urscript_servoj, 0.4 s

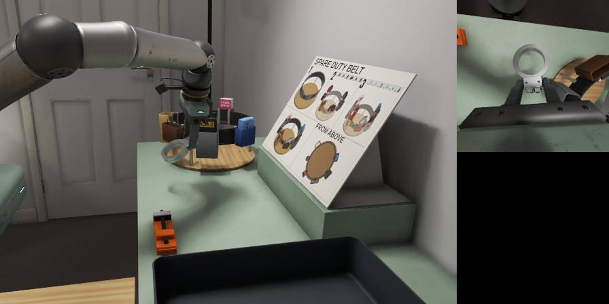R joints 42 62 82 92 -50 76 35, 575 80 143, -8 22 -97, -13 96 23, 40. Torso joints 521. Camera 448 -888 434, 22 92 -32, 97 -23 2
servoj([0.7377, 1.0856, 1.4245, 1.5973, -0.8640, 1.3290, 0.6068])
rq_move(163)
set_torso([0.521])

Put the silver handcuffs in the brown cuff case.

servoj([0.8899, 0.9998, 1.5811, 1.8763, -1.0364, 0.9538, 0.6776])
rq_move(186)
